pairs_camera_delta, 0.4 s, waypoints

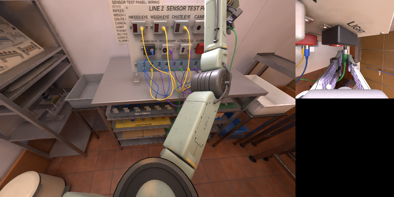R 415 -359 503, 73 19 66, 62 -59 -51, 13. Base. Head 10 45. Camera 1314, 0 -71 -71

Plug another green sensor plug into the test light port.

position x=+0 y=-5 z=+2 rotation rx=+0.6 ry=+0.2 rz=-0.3 grip=-13 | base forward=+0 left=+0 turn_left=+0.0 | head pan=-0.1 tilt=+0.0
